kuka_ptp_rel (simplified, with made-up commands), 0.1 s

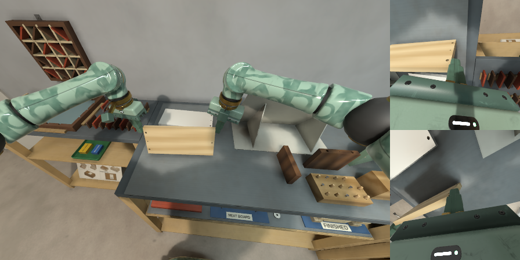R joints 96 19 -89 79 122 -98 107, 552 -51 140, -1 15 -99, -31 -94 -14, 0. L joints 84 49 -73 94 122 -109 -118, 530 251 139, 1 -16 -99, 29 94 -15, 0. Torso joints 290. Base. Head 5 46. Camera 167 7 527, 70 6 -72, 8 -100 0

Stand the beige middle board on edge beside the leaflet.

R: PTP_REL {A1 0.34, A2 1.93, A3 -0.12, A4 2.52, A5 -0.45, A6 0.47, A7 1.37}
L: PTP_REL {A1 0.42, A2 -1.01, A3 0.02, A4 0.03, A5 -0.08, A6 -0.19, A7 0.12}
L: GRIP(0.5)
